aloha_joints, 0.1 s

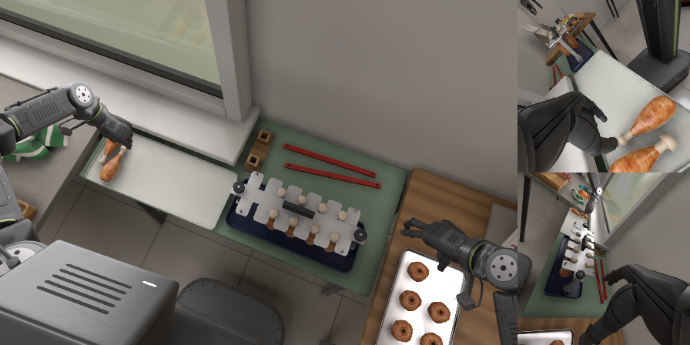R joints 105 93 -114 108 117 -57 -55, 410 -377 1033, 0 0 -100, 50 86 0, 81, tips 13 -11 103, 20 88 105, 5 90 105, -9 34 55, -18 33 50. L joints 65 65 -100 67 125 -59 -106, 439 429 834, 0 17 -98, 1 98 17, 17, tips 13 -18 105, 13 -61 105, 5 -36 62, -9 -34 55, -18 -33 50. Torso joints 802. Base. Camera 159 -131 1839, 32 15 -93, 38 -92 -2
[1.133, 1.133, -1.752, 1.178, 2.181, -1.022, -1.844, 0.22, 0.013, -0.018, 0.105, 0.013, -0.061, 0.105, 0.005, -0.036, 0.062, -0.009, -0.034, 0.055, -0.018, -0.033, 0.050, 1.831, 1.618, -1.986, 1.886, 2.036, -0.995, -0.961, 1.00, 0.013, -0.011, 0.103, 0.020, 0.088, 0.105, 0.005, 0.090, 0.105, -0.009, 0.034, 0.055, -0.018, 0.033, 0.050, 0.802, 0.000, 0.000, 0.000]

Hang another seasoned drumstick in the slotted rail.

[1.115, 1.117, -1.751, 1.126, 2.196, -1.025, -1.885, 0.22, 0.013, -0.019, 0.105, 0.013, -0.060, 0.105, 0.005, -0.036, 0.062, -0.009, -0.034, 0.055, -0.017, -0.033, 0.049, 1.831, 1.619, -1.986, 1.886, 2.036, -0.995, -0.961, 1.00, 0.012, -0.011, 0.103, 0.021, 0.090, 0.104, 0.005, 0.090, 0.106, -0.009, 0.034, 0.055, -0.018, 0.033, 0.049, 0.802, 0.000, 0.000, 0.000]
